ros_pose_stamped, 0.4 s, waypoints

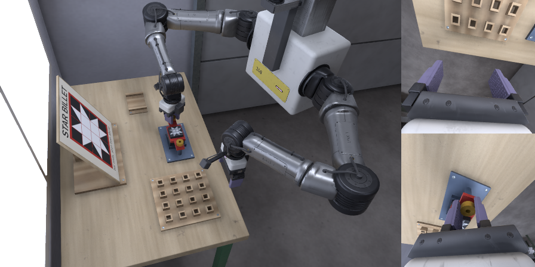R 433 -141 84, 0 0 -100, -94 -33 0, 27. L 410 226 158, 0 0 -100, -25 -97 0, 94. Camera 862 683 1034, -38 -55 -75, -86 51 7
right_pose: {position: {x: 0.4326, y: -0.1412, z: 0.0838}, orientation: {x: -0.815, y: 0.580, z: 0.001, w: 0.001}}
right_gripper: {position: 0.0266}
left_pose: {position: {x: 0.4105, y: 0.2265, z: 0.1582}, orientation: {x: 0.992, y: -0.127, z: -0.001, w: 0.002}}
left_gripper: {position: 0.0939}

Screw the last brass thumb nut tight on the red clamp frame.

right_pose: {position: {x: 0.4325, y: -0.1412, z: 0.0838}, orientation: {x: -0.790, y: 0.613, z: 0.001, w: 0.001}}
right_gripper: {position: 0.0416}
left_pose: {position: {x: 0.4106, y: 0.2264, z: 0.1582}, orientation: {x: 0.992, y: -0.127, z: -0.001, w: 0.002}}
